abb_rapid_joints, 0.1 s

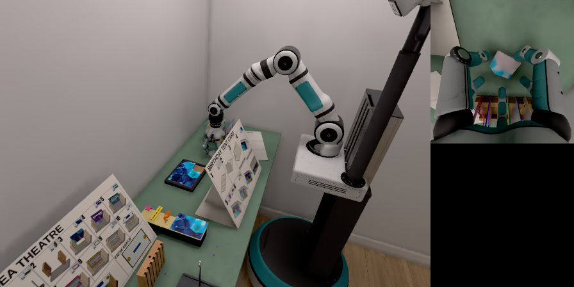R joints 0 35 103 0 41 49, 595 3 40, 0 0 -100, 66 -75 0, 77, tips 0 -47 147, 44 -15 146, 27 37 147, -27 38 147, -44 -14 146. Torso joints 637. Base. Camera 195 1098 841, 28 -79 -55, -93 -37 4
MoveAbsJ [-0.2,35.2,103.3,0.2,41.3,48.9], vmax, fine, tool0;
g_MoveTo 77.0;
Set_thumb [0.0,-46.8,146.6];
Set_index [44.1,-14.5,146.5];
Set_middle [27.3,37.4,146.8];
Set_ring [-27.3,37.5,147.0];
Set_little [-44.4,-14.4,146.5];
Set_torso [637.1];
Set_base [0.0,0.0,0.0];

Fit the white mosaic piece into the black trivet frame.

MoveAbsJ [-0.5,36.3,103.1,0.2,40.4,49.2], vmax, fine, tool0;
g_MoveTo 67.5;
Set_thumb [0.0,-41.8,146.6];
Set_index [40.1,-12.5,146.5];
Set_middle [24.3,33.4,146.8];
Set_ring [-24.3,32.5,147.0];
Set_little [-39.4,-13.5,146.5];
